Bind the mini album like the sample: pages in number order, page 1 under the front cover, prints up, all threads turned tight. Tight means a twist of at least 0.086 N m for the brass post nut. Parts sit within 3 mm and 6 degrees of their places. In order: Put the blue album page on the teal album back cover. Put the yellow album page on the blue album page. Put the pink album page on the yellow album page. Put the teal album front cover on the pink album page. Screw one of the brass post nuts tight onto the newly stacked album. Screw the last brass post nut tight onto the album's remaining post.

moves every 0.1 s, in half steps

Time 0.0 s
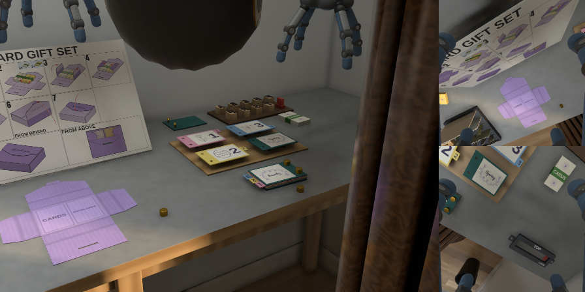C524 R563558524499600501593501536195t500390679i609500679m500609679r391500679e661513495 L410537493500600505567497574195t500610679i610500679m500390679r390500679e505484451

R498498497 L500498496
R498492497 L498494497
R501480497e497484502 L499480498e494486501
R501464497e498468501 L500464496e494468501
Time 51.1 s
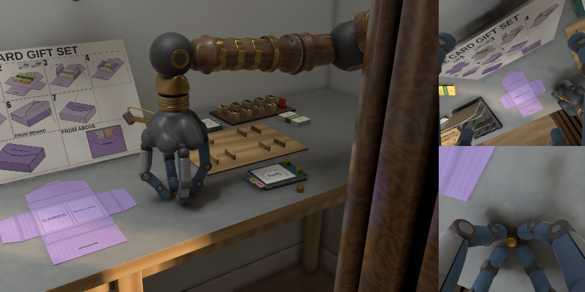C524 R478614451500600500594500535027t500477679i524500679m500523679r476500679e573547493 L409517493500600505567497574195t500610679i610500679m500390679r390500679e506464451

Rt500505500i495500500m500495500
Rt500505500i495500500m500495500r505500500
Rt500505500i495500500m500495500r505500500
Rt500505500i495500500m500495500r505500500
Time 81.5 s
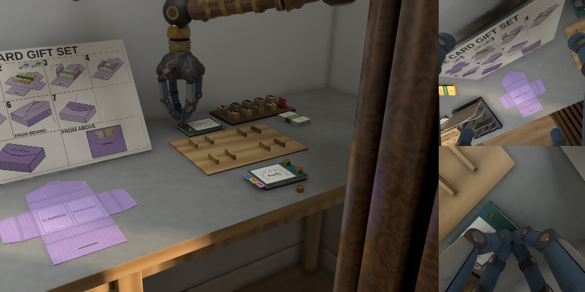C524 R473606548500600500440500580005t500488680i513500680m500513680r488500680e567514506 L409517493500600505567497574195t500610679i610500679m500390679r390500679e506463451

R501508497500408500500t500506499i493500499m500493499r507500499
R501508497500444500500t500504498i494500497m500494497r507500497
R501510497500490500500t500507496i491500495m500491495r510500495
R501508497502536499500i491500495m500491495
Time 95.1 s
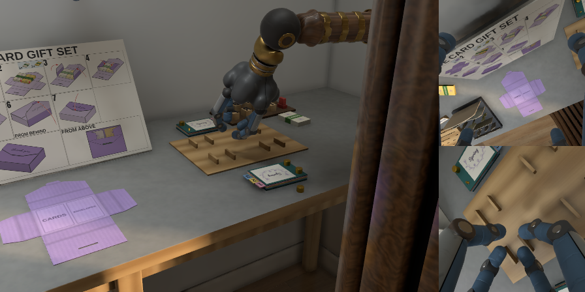C524 R510598501468587537547549427031t500475679i525501679m499525679r475500679e632533499 L410517493500600505567497574195t500610679i610500679m500390679r390500679e505463451

R551498434523412460500m501499500
R549498435516414457500
R548496436512412455500e467368541
R545496435508410455500e453362538
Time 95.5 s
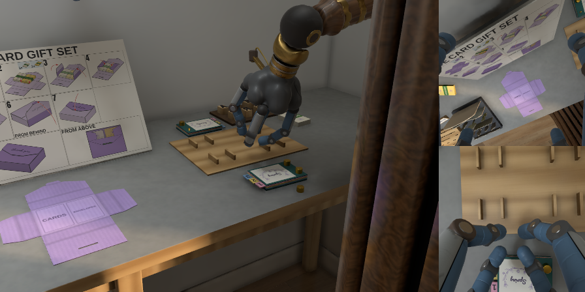C524 R521598487474592529593532482030t500475679i525500679m500525679r475500679e631508507 L410517494500600505567497574195t500610679i610500679m500390679r390500679e505463451

R546496437501408455500
R546496437497406457500
R545496435492406460500
R545496435488404465500
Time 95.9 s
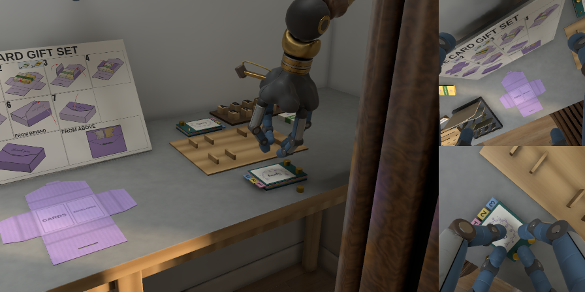C524 R533598472488598513587504550030t500475679i525500679m500525679r475500679e620481511 L410517493500600505567497574195t500610679i610500679m500390679r390500679e506464451

R543496436486402469500
R540508438487408475500
R536530443490418483500
R526544458492438491500
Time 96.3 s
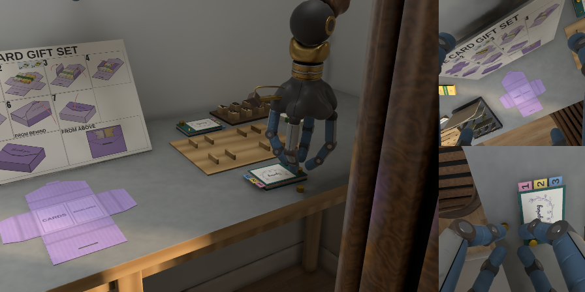C524 R543602460499600502538499593030t500475679i525500679m500525679r475500679e608469512 L409517493500600505567497574195t500610679i610500679m500390679r390500679e506464451

R513544478495468496500
R505532492
R501514497
R498502497502500499500
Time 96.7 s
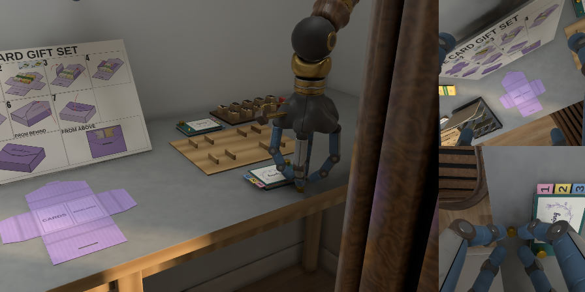C524 R544608458500600500530500595030t500475679i525500679m500525679r475500679e605474512 L410517494500600505567497574195t500610679i610500679m500390679r390500679e506464451

hold
R498498497500500500500
R499506498e496500500
R499522498
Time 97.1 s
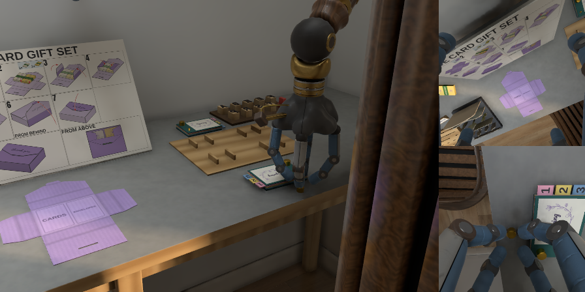C524 R544609458500600500529500596030t500475679i525500679m500525679r475500679e604474513 L410517493500600505567497574195t500610679i610500679m500390679r390500679e506464451

R498530497
R498526497
R499514498
R501506497
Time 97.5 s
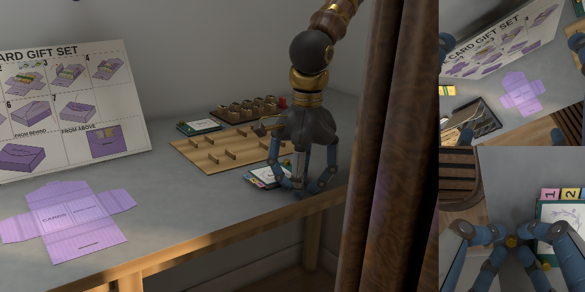C524 R543614458500600500530500596030t500475679i525500679m500524679r475500679e603479513 L410517494500600505567497574195t500610679i610500679m500390679r390500679e506464451

hold
hold
hold
Rt500505500i494500500m500495500r506500500
hold
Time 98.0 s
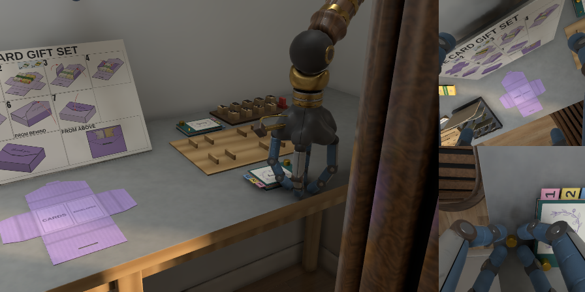C524 R543614458500600500530500596025t500478679i523500679m500523679r477500679e603479513 L410517493500600505567497574195t500610679i610500679m500390679r390500679e506464451

Rt500505500i494500500m500494500r506500500
Rt500505500i494500500m500494500r506500500
Rt500505500i494500500m500494500r506500500
Rt500505500i494500500m500494500r506500500
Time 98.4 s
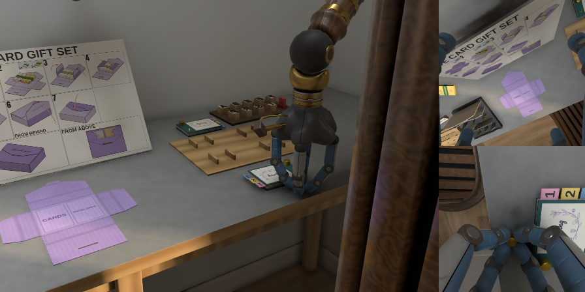C524 R543614458500600500530500596014t500483679i517500680m500517680r483500680e603479513 L410517493500600505567497574195t500610679i610500679m500390679r390500679e506464451

Rt500501500i498500499m500498499r502500499
Rt500505497i491500495m500492495r508500495
Rt500509494i485500491m500485491r515500491
Rt500513492i481500488m500481488r519500488
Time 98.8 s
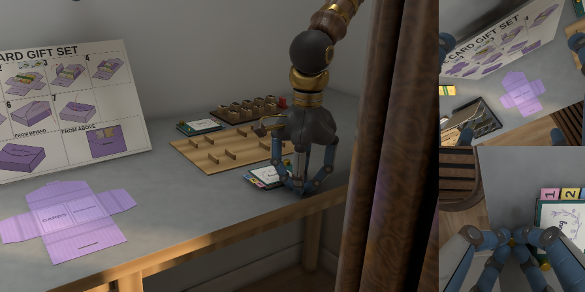C524 R543614458500600500529500596011t500485679i515501679m500515679r485500679e603480513 L410517494500600505567497574195t500610679i610500679m500390679r390500679e506464451

R501490497t500512493i482499489m500482489r518500489
R500470496
R496446500500498500500i483499490
R487424510503494501500m501483490
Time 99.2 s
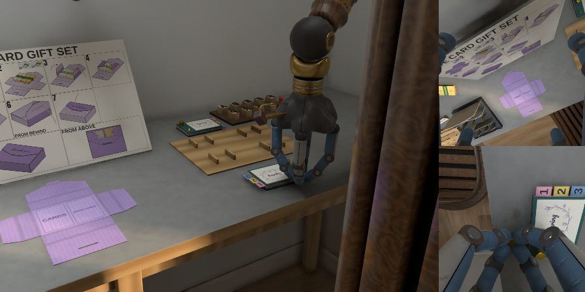C524 R543606459500600501528500596010t500485678i515501679m500515678r485500679e604474512 L410517494500600505567497574195t500610679i610500679m500390679r390500679e506463451

R476420526507484503500e526440489
R461434547512474509500e536462490
R450450563519466516500e542486493
R443462572528462518500e528492497
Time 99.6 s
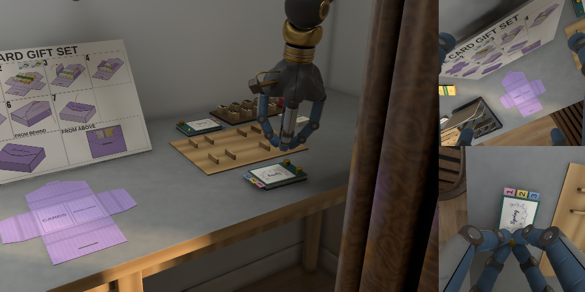C524 R533592470490599511508490599010t500485678i515501679m500515678r485500679e610463510 L410517493500600505567497574195t500610679i610500679m500390679r390500679e506464451

R442470575532462518500e510488497
R438474575534462517500
R435478574533462513500e501506502
R436482576531462505500e501518506
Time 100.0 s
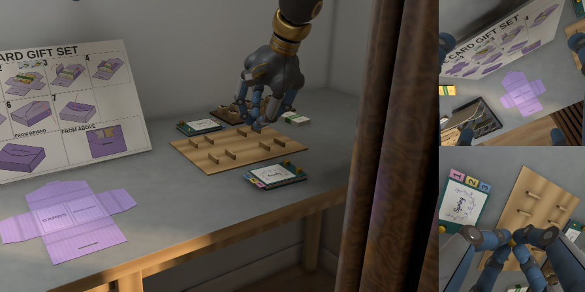C524 R520587488475593528482467593010t500485678i515501679m500515678r485500679e611461510 L409517493500600505567497574195t500610679i610500679m500390679r390500679e506463451

R438490580525462499500e486506504
R436496579517464494500i483498490r518502490e476506503
R436502579511464487500e459494502
R436508579504462479500e430470496
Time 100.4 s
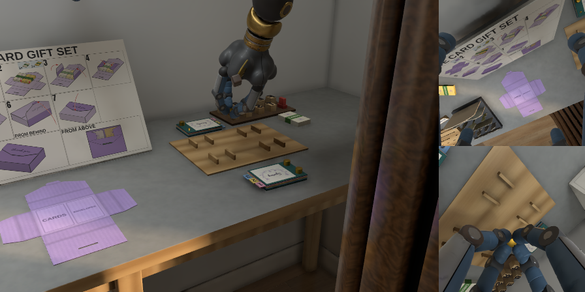C524 R506587506473592530454461580010t500485678i515500679m500515678r485500679e606461510 L410517494500600505567497574195t500610679i610500679m500390679r390500679e506464451

R438508575495464477500e415462491
R444510567491470477500e420480492
R450510561488472477500e429508499
R453514557486472478500e451554511
